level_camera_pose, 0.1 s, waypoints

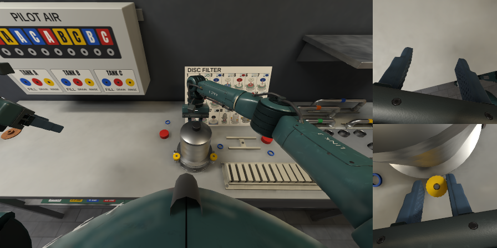R 38 475 401, 0 92 -39, -100 0 1, 31. L -396 290 270, 18 91 38, 91 0 -42, 60. Base. Head 0 47. Camera 555, 0 73 68, 100 0 0
R510619350500592461400500501031 L401572317518591538591500458060 B500500500 E500500

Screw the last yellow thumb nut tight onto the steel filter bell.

R509619351499592461400500502031 L401573317 E497496
